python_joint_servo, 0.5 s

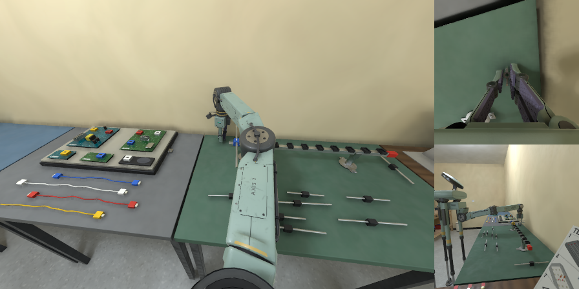R joints 8 101 -97 41 -77 94 -50, 899 157 29, 0 0 -100, 99 -10 0, 12. Torso joints 606. Base. Camera 241 21 499, 77 19 -61, 24 -97 0
arm.servo_j([0.134, 1.772, -1.692, 0.724, -1.349, 1.641, -0.880])
arm.gripper.move(0.012)
torso.move(0.606)
base.move(0.000, 0.000, 0.000)

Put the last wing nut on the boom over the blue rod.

arm.servo_j([0.313, 1.915, -1.600, 0.941, -1.268, 1.747, -0.864])
arm.gripper.move(0.000)
